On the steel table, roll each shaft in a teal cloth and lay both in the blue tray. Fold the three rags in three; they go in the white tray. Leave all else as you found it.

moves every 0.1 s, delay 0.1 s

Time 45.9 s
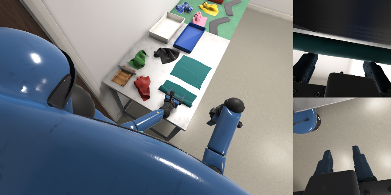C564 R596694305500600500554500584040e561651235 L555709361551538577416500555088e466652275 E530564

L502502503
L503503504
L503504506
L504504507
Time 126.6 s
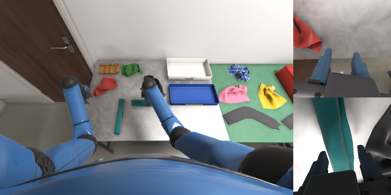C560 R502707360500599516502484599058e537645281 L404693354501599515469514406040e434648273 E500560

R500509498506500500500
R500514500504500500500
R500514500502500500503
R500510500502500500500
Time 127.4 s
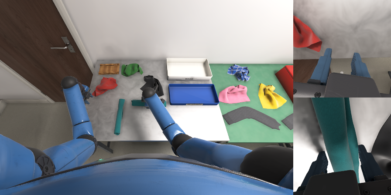C560 R502715360500597526502474597061e539648274 L404693354501599515469514406040e434648273 E500560

hold
R500500500500500500493
R500500500
R500500500500500500493
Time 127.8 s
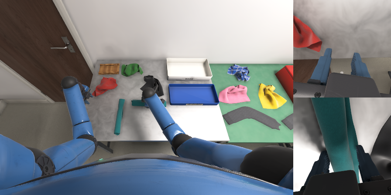C560 R502715359500597526502474597053e539648274 L404693354501599515469514406040e434648273 E500560

R500500500500500500493
R500500500500500500493
hold
R500500500500500500493
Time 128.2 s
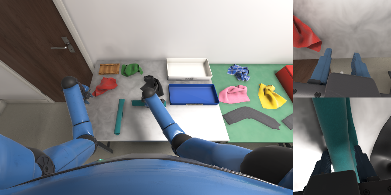C560 R502715360500597526502474597046e539648274 L404693354501599515469514406040e434648273 E500560

hold
R500499500501500500493
hold
R500500500500500500493
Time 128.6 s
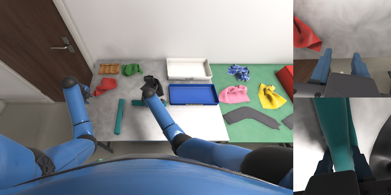C560 R502715360500596526502474596039e539648274 L404693354501599515469514406040e434648273 E500560

hold
R500500500500500500493
R500499500500500500493
hold
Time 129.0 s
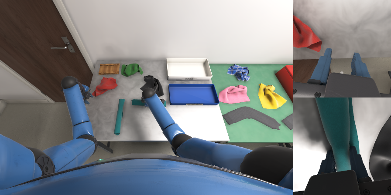C560 R502715360500597526502474597032e539648274 L404693354501599515469514406040e434648273 E500560

R500500500500500500493
R500500500500500500493
hold
hold
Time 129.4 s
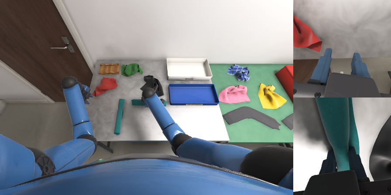C560 R502715360501597526502474597026e539648274 L404693354501599515469514406040e434648273 E500560

hold
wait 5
R500494500499500500500
R500488500498500500500
R500482501497500501500
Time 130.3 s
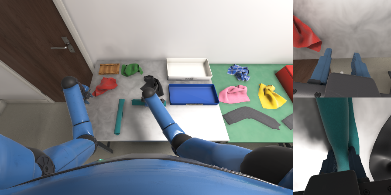C560 R502715360501597526502474597026e539648274 L404693354501599515469514406040e434648273 E500560

R500477500496500501500
R501475500496500500500
R501476500496500500500
R501478500495500500500
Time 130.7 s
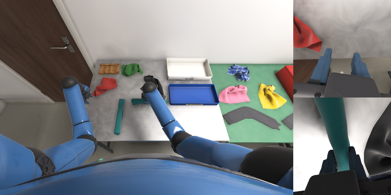C561 R502707359500598520502480598025e538647276 L404693354501599514469514406040e434648272 E500560

R503479501495500500500
R511481502494500500500
R519480504494500500500
R527481506493500500500
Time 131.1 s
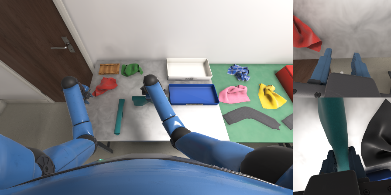C561 R505697360500599511502489599025e538645281 L404693354501599515469514406040e434648273 E500560

R533485506493500500500
R535490507494500500500
R535495507495500499500
R537497508495500499500
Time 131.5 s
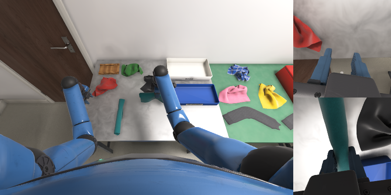C561 R518691363499600500502500600025e541643287 L404693354501599515469514406040e434648273 E500560

R540498508496500500500
R542498509496500500500
R545498510496499499500
R546498510496499499500
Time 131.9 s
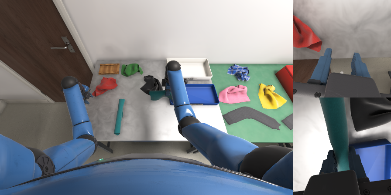C561 R534691367499600494501506600025e547640292 L404693354501599515469514406040e434648273 E500560

R545498509497499500500
R543498509498499500500
R541498509498500499500
R538498508498500499500
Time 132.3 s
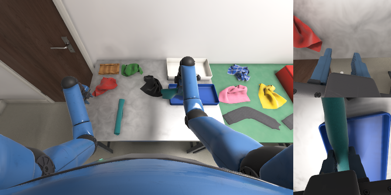C561 R554691371500599488500512599025e555636299 L404693354501599515469514406040e434648272 E500560

R534498506
R531502505
R529505505
R527509504
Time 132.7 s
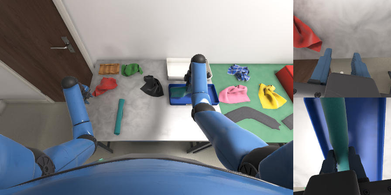C561 R570691375500599486500514599025e561632304 L404693354501599515469514406040e434648272 E500560

R525511504
R521510503
R516507503500499500500
R509503501
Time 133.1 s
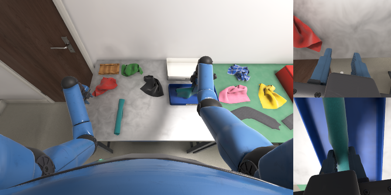C561 R582697377500599486500514599025e567628308 L404693354500599515469514406040e434648273 E500560

hold
hold
hold
hold
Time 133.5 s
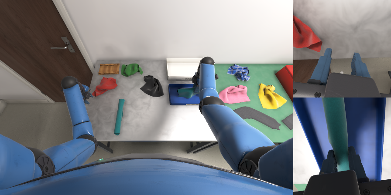C561 R585698378500599486499514599025e568626309 L404693354500599515469514406040e434648272 E500560

hold
hold
hold
R499501503502500500500
R499505506504500500500
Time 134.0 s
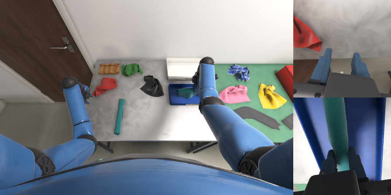C561 R585698377500599486499514599025e568626309 L404693354500599515469514406040e434648272 E500560

R499508507504501500500
R500509507504501500500
R500508505
R500507501
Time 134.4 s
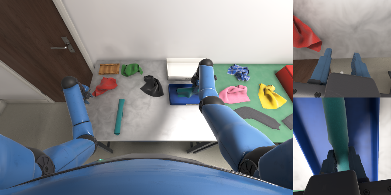C561 R585703381500600492500508600025e568626309 L404693354500599515469514406040e434648273 E500560

R500505496
R500505492499500500500
R500505489497500500500
R501505488497500499500
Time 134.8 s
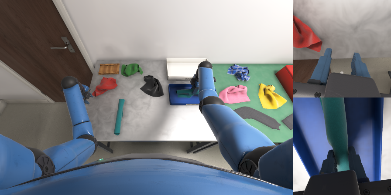C561 R585706379500600492500508600025e568626309 L404693354500599514469514406040e434648272 E500560

R501506487497500500500
R500506488497500500500
R500505489497500500500
R500506489497500500500
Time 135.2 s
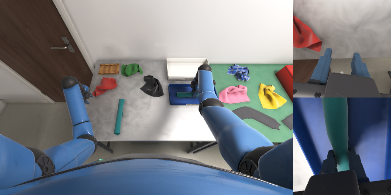C561 R585709375500599488500512599025e568628307 L404693354500599515469514406040e434648273 E500560

R500505490497500500500
R500504492
R500502495
hold
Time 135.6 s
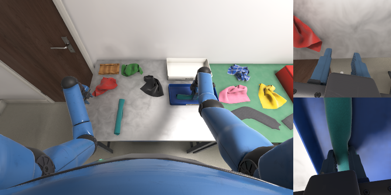C561 R585712370500599483500517599025e568629306 L404693354500599515469514406040e434648273 E500560

hold
R500498500499500499500
hold
hold
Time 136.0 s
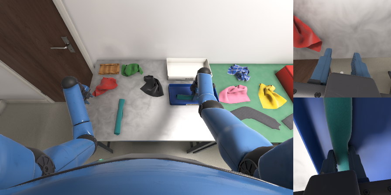C560 R585713370500599483500517599025e568629306 L404693354500599515469514406040e434648273 E500560

hold
hold
hold
R500499499
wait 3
R500499500
R500501499
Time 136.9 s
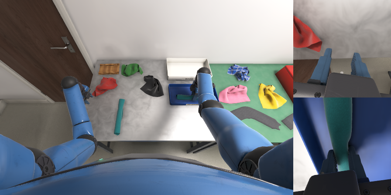C561 R585713370501598483500517598025e568629306 L404693354500599515469514406040e434648273 E500560

R500502499
R501503499500499500500
R501504499
R500498500
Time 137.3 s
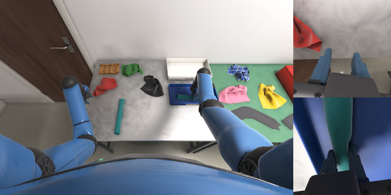C560 R586714370501598483499517598025e568628307 L404693354501599515469514406040e434648273 E500560

hold
hold
hold
hold
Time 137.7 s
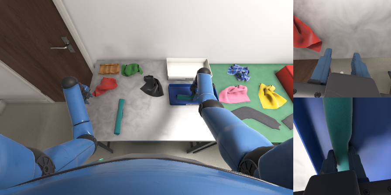C561 R586714369501598482499518598025e568629306 L404693354500599514469514406040e434648272 E500560

hold
R500500499
hold
R500501500
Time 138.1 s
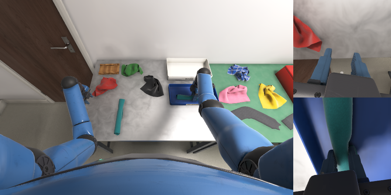C560 R586714370501598483499517598025e568629307 L404693354501599515469514406040e434648273 E500560

hold
R500501499
hold
hold
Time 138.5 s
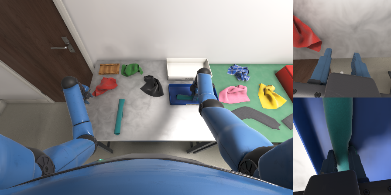C560 R586714370501599483499517599025e568628307 L404693354501599515469514406040e434648273 E500560

hold
hold
R500499500
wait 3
R500498500
hold
R500499500
hold
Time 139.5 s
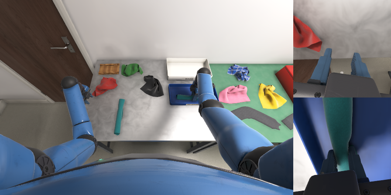C560 R586714370501598483499517598025e568629306 L404693354501599515469514406040e434648273 E500560

R500499500500500500505
R500500499
R500502499500500500514
R500502499500500500510
R500501500500500500506
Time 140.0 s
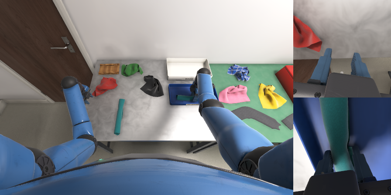C560 R586714370501598483499517598039e568628307 L404693354501599515469514406040e434648273 E500560

R500500500
hold
hold
R500499499
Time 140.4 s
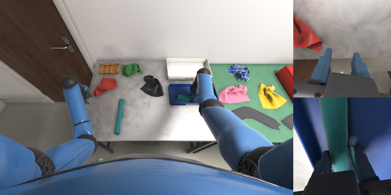C560 R586714370501598483499517598045e568628307 L404693354501599515469514406040e434648273 E500560

R500497500
R500493500
R500484501
R500477501500500500504
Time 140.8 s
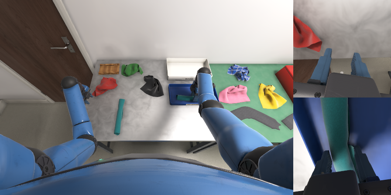C560 R586713370501598483499517598045e568629306 L404693354501599515469514406040e434648273 E500560

R500475502
R500479501
R500488501500500500497
hold
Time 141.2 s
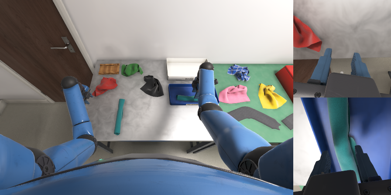C560 R586703370501599483499517599049e568631304 L404693354501599515469514406040e434648273 E500560

R500500500
hold
hold
hold
R495496498
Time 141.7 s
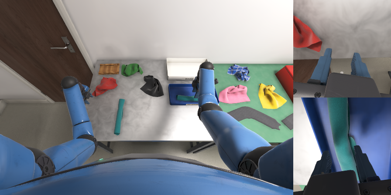C560 R586702370501599483499517599046e567631304 L404693354500599515469514406040e434648273 E500560

R490492496501498501500
R481491493503496501505
R472492490503494501504
R464493487504492501500
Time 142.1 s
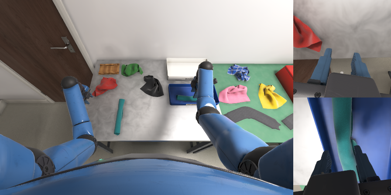C561 R581699369500599485496515599046e565635299 L404693354500599515469514406040e434648273 E500560

R459493486505491501506
R454494484505490502500
R451495483504488502503
R451496483504488501500
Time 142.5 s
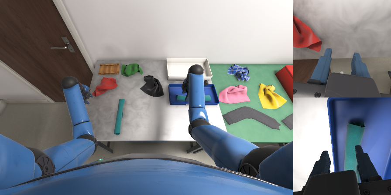C560 R563696363500600493482507598051e557643288 L404693354501599515469514406040e434648273 E500560

R451497484504488501500
R453498485503488501500
R455498487502488501500
R460499489501489501500
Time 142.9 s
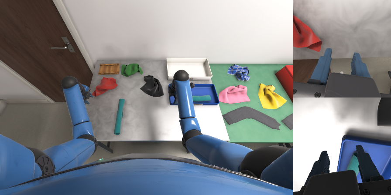C560 R542695355500600499464501593053e550648278 L404693354500599515469514406040e434648273 E500560

R464500490501489500504
R466500490500488500500
R466500491500488501500
R466500492500487501500
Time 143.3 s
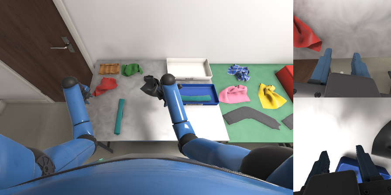C560 R525694350501600500448500585053e546649274 L404693354500599515469514406040e434648273 E500560

R467501491500487500497
R467501491500486500500
R467501492500486500500
R468501492499486499500
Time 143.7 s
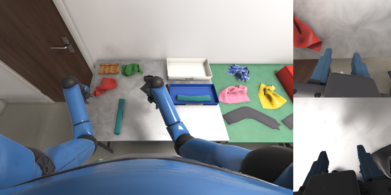C560 R510695347501600500431500573057e541648274 L404693354500599515469514406040e434648273 E500560

R469501492499486499500
R469502493500486500500
R469502493500485500500
R470502493500486500500
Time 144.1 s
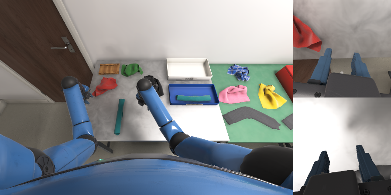C560 R495696343502600500417502556054e536647275 L404693354500599515469514406040e434648273 E500560

R471502493500487500500
R472502493500487499500
R472502495500488499500
R474503495499489500500
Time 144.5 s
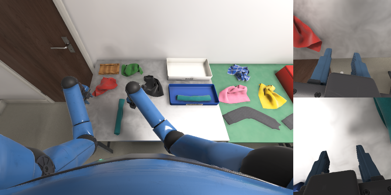C560 R484697340503600500408503539054e529644277 L404693354500599515469514406040e434648273 E500560

R475503495499489500500
R476503495500490500500
R477503496500492499500
R478503497500493499500
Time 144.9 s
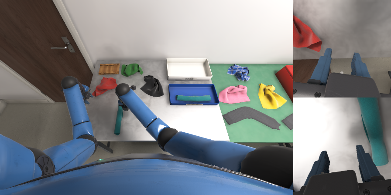C560 R471698338504600500402504521054e523641279 L404693354500599515469514406040e434648273 E500560

R479504497500494499500
R481507497499495499500
R481510497499496499500
R482511498500496499500
